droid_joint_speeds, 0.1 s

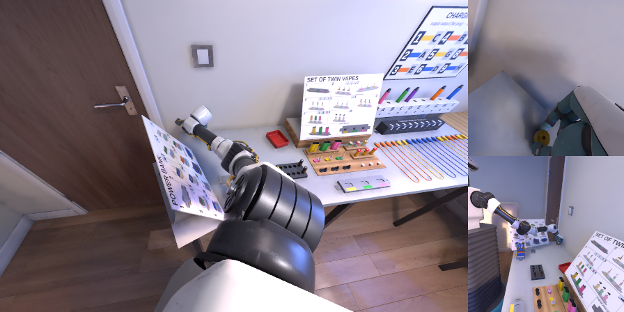R joints 24 46 55 22 -54 33, 458 -687 17, 0 0 -100, 64 -77 0, 7, tips 15 31 124, 15 61 126, 7 44 67, -10 40 59, -21 40 54. Torso joints 348. Base. Head -69 47. Camera 37 -80 647, 22 -63 -74, -93 -36 3

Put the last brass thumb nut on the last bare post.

[-0.21, 0.09, 0.82, -0.05, -0.59, 0.39, 1.00, -0.001, -0.024, 0.004, -0.002, 0.019, 0.008, 0.000, 0.000, 0.000, 0.000, 0.000, 0.000, 0.000, 0.000, 0.000, 0.000, 0.000, 0.000, 0.00, 0.00, 0.00]
